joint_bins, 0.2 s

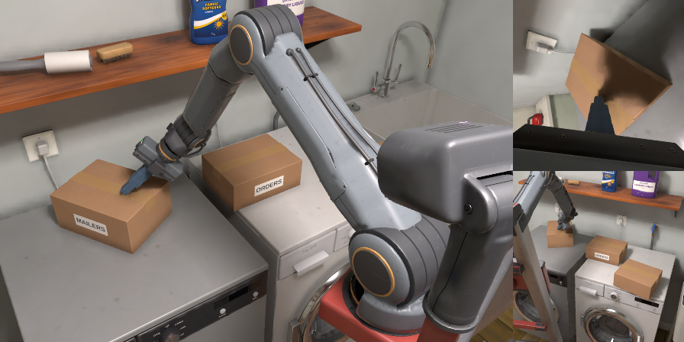R joints 13 52 92 82 35 -34, 766 -16 987, 54 46 -71, -54 -46 -71, 0. Torso joints 787. Camera -147 538 1774, 52 -63 -58, -76 -65 3

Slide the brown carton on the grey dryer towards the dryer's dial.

129 127 132 132 128 122 0 128
